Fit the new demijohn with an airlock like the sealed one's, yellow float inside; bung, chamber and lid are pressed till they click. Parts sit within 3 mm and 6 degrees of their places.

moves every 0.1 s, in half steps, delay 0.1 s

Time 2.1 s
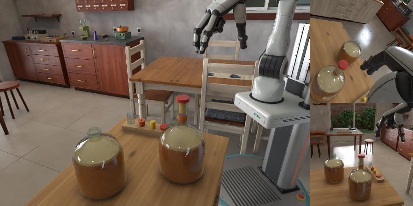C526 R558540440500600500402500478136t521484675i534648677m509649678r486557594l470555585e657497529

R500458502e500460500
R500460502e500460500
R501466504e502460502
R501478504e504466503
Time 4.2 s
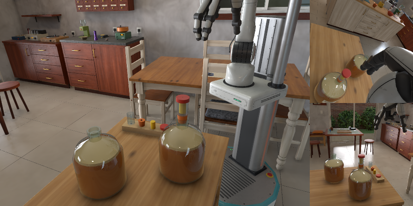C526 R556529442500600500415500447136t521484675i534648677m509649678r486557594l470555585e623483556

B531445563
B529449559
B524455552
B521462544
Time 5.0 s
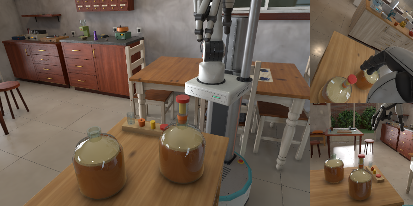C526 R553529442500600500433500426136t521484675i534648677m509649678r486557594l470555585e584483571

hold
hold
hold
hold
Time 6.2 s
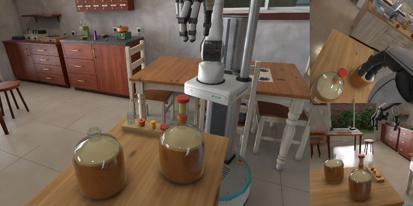C526 R537532453500600500438500422099t522505677i534624678m509628678r486557594l470555585e587485578

R431564550499490501500t500511500i500489500m500488500
R432570548499490501500t500510500i500489500m500488500
R434572547499490501500t500510500i500488500m500488500
R438576546500490503500t500510500i500494500m500489500
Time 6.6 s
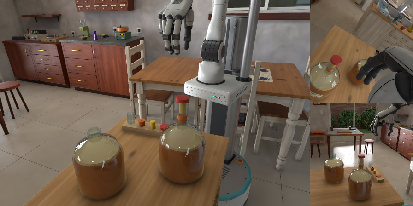C526 R522547463500600499444499417071t521519677i534610678m509612678r486557594l470555585e594486580

R439578544500490503500t500509500i500495500m500495500
R441582543499488501500t500499500m500499500
R441582543499488501500t501510498i499492498m500494498r500501498l501501498
R444584540500488503500t500501500i500499500m500498500r500501500l501501500
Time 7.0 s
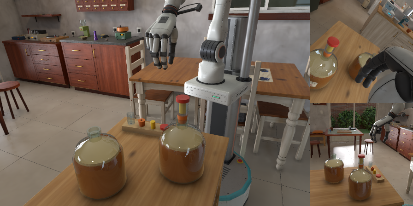C526 R509564472500600498452498412056t521526677i534603678m509605678r486557594l470555585e597485574

R447584540500488503500t500507499i500497499m500497499
R448586539500490503500t501519497i499492499m500491498r499500497l500500498
R449586537500490503500t500499500i500502500m500501500r500500501l500499500
R451588536501490501500t499494501l500500501
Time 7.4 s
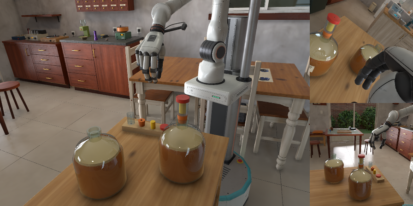C526 R498583481500600497460498408033t522541675i533595677m509596676r486557592l470556583e591483566

R454590536500490500500m500506502r500500502
R454590536499490501500
R455592534500490503500
R458592531500492503500
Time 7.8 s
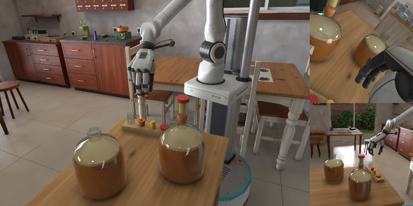C526 R487603488500600497467497406050t521531676i534602678m509602678r486557594l470556585e575483557

R463586526500494503500
R469576523
R480556517500498503500
R489538511
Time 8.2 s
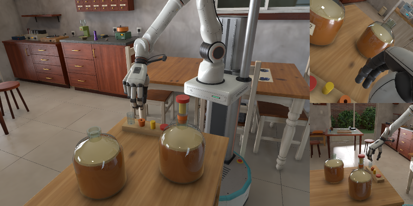C526 R479621494500600497471497404050t521531676i534602678m509602678r486557594l470556585e557486552

R496516504
hold
hold
hold
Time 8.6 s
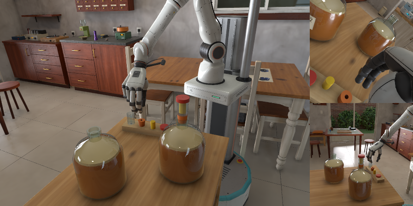C526 R478624494499600497471497404050t521531676i534602678m509602678r486557594l470556585e553488551

R500500500
R501506499
R503514497
R503528494
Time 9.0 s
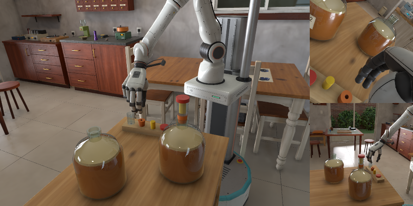C526 R478625494499600497471497404050t521531676i534602678m509602678r486557594l470556585e552488551

R501542490
R500548489500500500500
R501548493
R501540496
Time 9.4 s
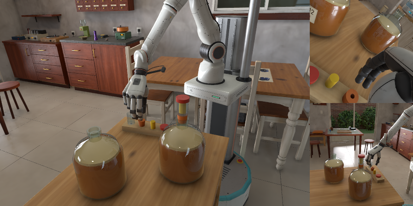C526 R478635492500600497471497404050t521531676i534602678m509602678r486557594l470556585e546491548

R501530499
R501518501
hold
hold
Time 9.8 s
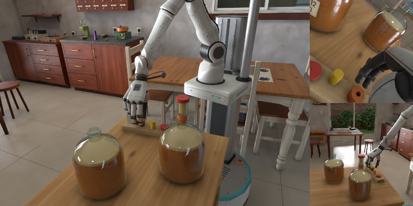C526 R478641492499600497471497404050t521531676i534602678m509602678r486557594l470556585e541494546

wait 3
R503498500
R503496500
hold
hold
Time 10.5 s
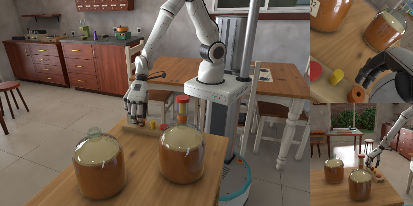C526 R479640491499600497471497404050t521531676i534602678m509602678r486557594l470556585e541493546

hold
R501500501t500506500i500495500m500494500
R501502501t500511500i500490500m500489500
Rt500512500i500489500m500488500
Rt500501500i500501500m500499500
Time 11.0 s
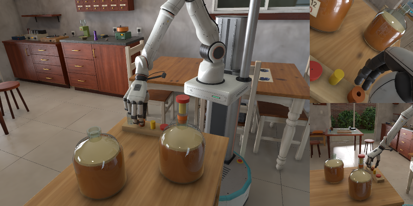C526 R479641492499600497471497404035t521538676i534595678m509594678r486557594l470556585e541494546

Rt501503499i500500499m500499499r500500498l500500498
Rt501507498i499498499m500497498r500500496l501500496
Rt501510498i499494499m500495498r500500496
Rm500495499r500500496l501501496
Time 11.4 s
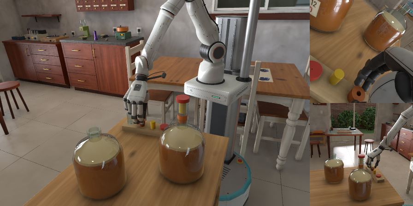C526 R479641492499600497471497404030t522542676i533593677m509593677r486557591l470556582e541494546

R500496500t500505499i500498500m500496499r500500496l501501496
R500482500t500503499m500497499r500500496
R499466499r500501496l500501497
R493448493500502500500t500505499r500501496l500501497
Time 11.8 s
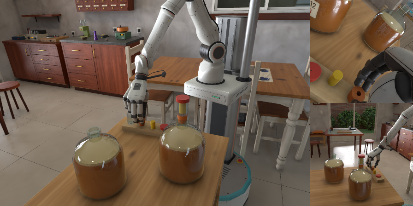C526 R478638491499600497471497404030t522541676i533593678m509592678r486557586l470557578e542493546

R484434482500504500500r500501496l500501497
R473422468500506500500
R464418454500508500500t500506499i500498500m500497499r499501498l500501498
R459420445500512500500m500496499r499502498l500501498
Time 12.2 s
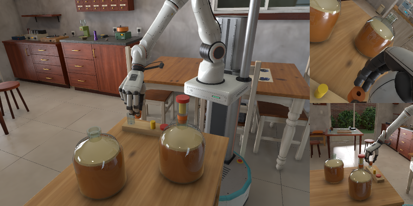C526 R474624486499600497468497405029t522542676i533593678m509592677r486558582l470558574e549489548

R456422439500514500500i500497499
R456424437500516500500t500507499r500502498
R454424432499516501500
R457430430499518501500m500496499
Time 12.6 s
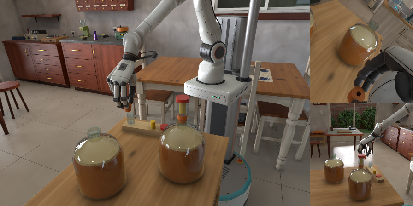C526 R464607473499600498458498409029t521542676i534592677m509592678r486560580l469559573e552489546

R459432425499518501500t501509498i499496500m500495499
R460436424499518501500
R461438422499518501500m500494498
R464442417499518501500
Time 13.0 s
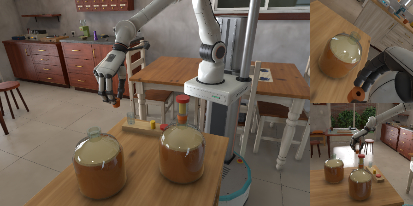C526 R455593457499600498446498416029t521542676i533592678m509592678r486560579l469559572e550490541

R467446411499518501500
R471452410497518503500
R477458410497516503500
R485466412499514501500
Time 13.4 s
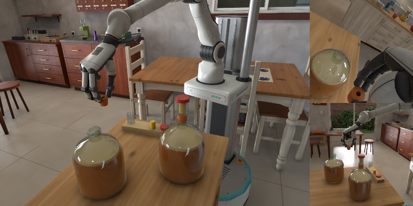C526 R447583438499600498436498424029t521542676i533592678m509592678r486560579l469559572e545495532

R491476415499512501500
R498486419499510501500
R505494421497508503500
R512502428497506503500
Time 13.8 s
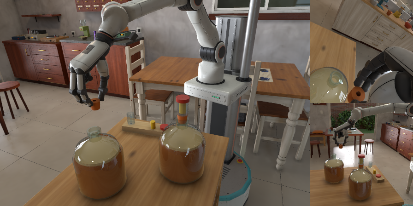C526 R445578419499600499429498430029t521542676i533592678m509592678r486560579l469559572e540503520

R518508433499504501500
R518510448
R515510465t500508498m500495499
R508502486
